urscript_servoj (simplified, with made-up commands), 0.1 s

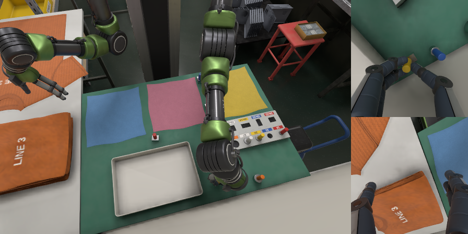R joints 47 -7 134 -36 -103 -133, 258 -498 148, 0 0 -100, 34 94 0, 126, tips 0 -75 146, 12 74 147, -12 74 147. L joints -19 42 50 -37 -78 -108, 716 72 67, -1 -1 -100, 64 77 -2, 2, tips 0 9 145, 12 -12 147, -12 -9 146. Torso joints 630. Base. Camera 758 -100 707, -45 11 -89, 23 97 0
right: servoj([0.8143, -0.1177, 2.3380, -0.6293, -1.8057, -2.3140])
right: rq_move(0)
right: set_thumb([0.000, -0.075, 0.146])
right: set_index([0.012, 0.074, 0.147])
right: set_middle([-0.012, 0.074, 0.147])
left: servoj([-0.3248, 0.7376, 0.8644, -0.6411, -1.3646, -1.8867])
left: rq_move(250)
left: set_thumb([0.000, 0.009, 0.145])
left: set_index([0.012, -0.012, 0.147])
left: set_middle([-0.012, -0.009, 0.146])
set_torso([0.630])
set_base([0.000, 0.000, 0.0000])

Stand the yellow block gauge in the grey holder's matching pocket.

left: servoj([-0.3242, 0.7352, 0.9678, -0.6308, -1.4465, -1.9487])
left: rq_move(255)
left: set_thumb([0.000, -0.004, 0.139])
left: set_index([0.012, 0.001, 0.142])
left: set_middle([-0.012, 0.001, 0.142])
set_base([0.000, 0.000, 0.0001])
